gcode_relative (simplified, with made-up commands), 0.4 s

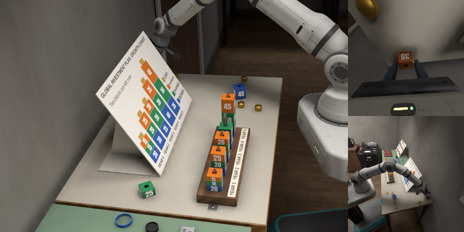R 662 -460 35, 47 -17 -87, 36 93 0, 46. Base. Camera 594 1162 861, -2 -84 -54, -99 8 -8

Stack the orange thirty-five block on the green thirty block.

G91 G1 X0.1 Y-0.1 Z-4.8
